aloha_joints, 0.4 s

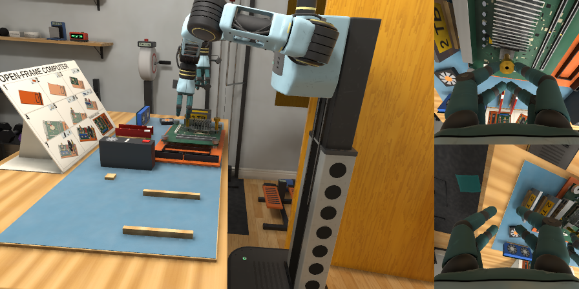R joints 109 79 -109 121 -87 87 111, 399 -323 168, 0 1 -100, -34 94 1, 30, tips 19 -23 131, 19 23 131, -19 23 131, -19 -23 131. L joints 102 0 -114 85 99 -68 0, 439 -65 102, 8 2 -100, -14 99 0, 18, tips 18 18 131, 19 -17 131, -19 -7 127, -19 7 127. Torso joints 748. Base. Camera 289 1030 396, 1 -94 -35, -100 -4 6
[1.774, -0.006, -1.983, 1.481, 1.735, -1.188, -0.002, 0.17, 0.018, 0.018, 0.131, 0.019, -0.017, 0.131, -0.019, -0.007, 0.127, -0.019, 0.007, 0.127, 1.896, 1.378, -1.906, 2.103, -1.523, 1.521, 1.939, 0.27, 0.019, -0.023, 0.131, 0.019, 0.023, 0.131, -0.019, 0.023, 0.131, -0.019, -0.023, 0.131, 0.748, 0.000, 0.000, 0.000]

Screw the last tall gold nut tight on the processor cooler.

[1.707, 0.027, -1.914, 1.489, 1.700, -1.165, -1.120, 0.04, 0.018, 0.010, 0.128, 0.019, -0.004, 0.126, -0.019, -0.005, 0.126, -0.019, 0.004, 0.126, 1.894, 1.379, -1.908, 2.104, -1.526, 1.517, 1.939, 0.27, 0.019, -0.023, 0.131, 0.019, 0.023, 0.131, -0.019, 0.023, 0.131, -0.019, -0.023, 0.131, 0.749, 0.000, 0.000, 0.000]
